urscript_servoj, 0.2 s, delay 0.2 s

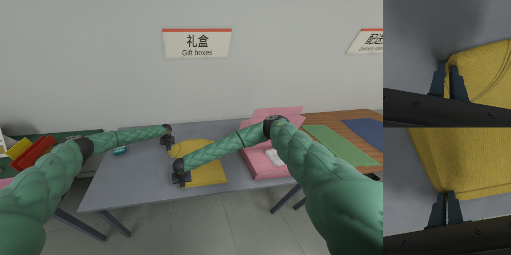R joints 76 23 -118 109 64 -65 92, 563 19 14, 0 -1 -100, 6 -100 1, 6. L joints 69 26 -97 71 76 -69 52, 882 124 14, 0 0 -100, 6 -100 0, 10. Torso joints 847. Base. Camera 152 -6 818, 78 -6 -63, -8 -100 0
servoj([1.3313, 0.4031, -2.0586, 1.9102, 1.1222, -1.1293, 1.6057]) # right
rq_move(242) # right
servoj([1.2104, 0.4569, -1.6905, 1.2434, 1.3337, -1.2000, 0.9085]) # left
rq_move(233) # left
set_torso([0.847])
set_base([0.000, 0.000, 0.0000])

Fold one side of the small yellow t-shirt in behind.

servoj([1.3277, 0.4128, -2.0594, 1.9110, 1.1169, -1.1187, 1.5994]) # right
rq_move(249) # right
servoj([1.2071, 0.4518, -1.6902, 1.2393, 1.3323, -1.1983, 0.9098]) # left
rq_move(251) # left
set_base([0.000, 0.000, -0.0002])
